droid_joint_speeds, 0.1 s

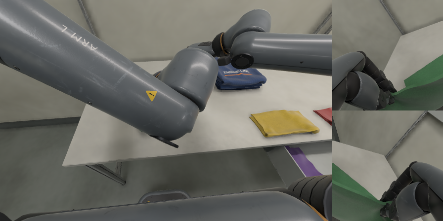R joints 95 95 -86 135 89 -34 22, 529 -126 1077, 15 14 -98, 69 69 21, 0, tips 14 39 124, 24 49 125, 6 52 126, -13 48 121. L joints 137 45 -97 140 101 -95 154, 391 25 1075, 16 11 -98, -73 -65 -19, 0, tips 15 -43 123, 24 -50 125, 6 -51 125, -13 -47 121. Torso joints 617. Base. Head -5 52. Camera 125 -6 1365, 61 -5 -79, -9 -100 0

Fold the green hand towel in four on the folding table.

[-0.14, 0.03, -0.08, 0.09, -0.20, 0.01, 0.05, 1.00, 0.000, 0.000, 0.000, 0.000, 0.000, 0.000, 0.000, 0.000, 0.000, 0.000, 0.000, 0.000, -0.15, -0.13, -0.02, 0.03, -0.06, 0.14, 0.18, 1.00, 0.000, 0.000, 0.000, 0.000, 0.000, 0.000, 0.000, 0.000, 0.000, 0.000, 0.000, 0.000, 0.000, 0.000, 0.000, 0.00, 0.00, 0.00]
